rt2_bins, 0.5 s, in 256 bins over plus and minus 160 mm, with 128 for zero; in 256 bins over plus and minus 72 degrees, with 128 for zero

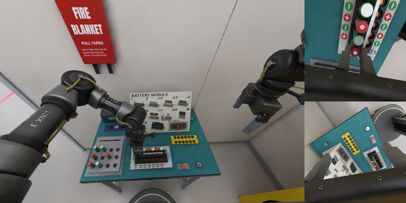R 374 -355 375, 0 0 -100, -96 28 0, 110. L 381 61 68, 0 0 -100, -100 -2 0, 20. Base. Head -2 45. Camera 132 -3 709, 71 -2 -70, -3 -100 0

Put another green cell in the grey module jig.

0 128 128 128 128 128 128 0 129 127 127 128 128 128 175 128 128 128 128 128
